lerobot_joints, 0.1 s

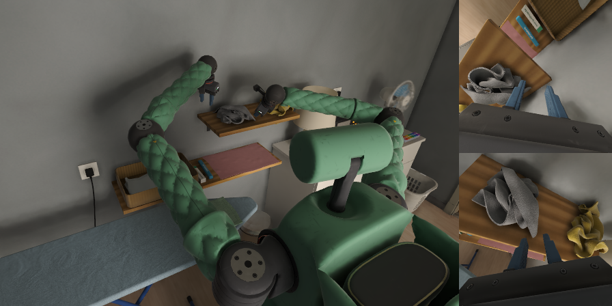R joints 106 59 -93 112 -120 76 22, 851 -344 365, 70 -12 -70, 36 -79 49, 31. L joints 103 9 -83 63 87 -86 -1, 982 -118 412, 31 -14 -94, 79 58 17, 40. Torso joints 724. Base. Camera -254 501 975, 72 -45 -53, -50 -86 4
{"right_j1.pos": 105.6, "right_j2.pos": 59.4, "right_j3.pos": -92.7, "right_j4.pos": 112.4, "right_j5.pos": -119.8, "right_j6.pos": 76.3, "right_j7.pos": 22.0, "right_grip.pos": 28, "left_j1.pos": 102.9, "left_j2.pos": 9.3, "left_j3.pos": -83.4, "left_j4.pos": 63.0, "left_j5.pos": 87.2, "left_j6.pos": -85.6, "left_j7.pos": -0.9, "left_grip.pos": 36, "t1.pos": 723.5, "forward.pos": 0.0, "left.pos": 0.0, "turn_left.pos": 0.0}

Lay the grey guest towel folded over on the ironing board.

{"right_j1.pos": 105.4, "right_j2.pos": 59.8, "right_j3.pos": -93.9, "right_j4.pos": 112.6, "right_j5.pos": -121.5, "right_j6.pos": 73.4, "right_j7.pos": 20.1, "right_grip.pos": 28, "left_j1.pos": 102.8, "left_j2.pos": 9.3, "left_j3.pos": -83.5, "left_j4.pos": 63.0, "left_j5.pos": 87.2, "left_j6.pos": -85.5, "left_j7.pos": -0.9, "left_grip.pos": 36, "t1.pos": 724.6, "forward.pos": 0.0, "left.pos": 0.1, "turn_left.pos": 0.0}
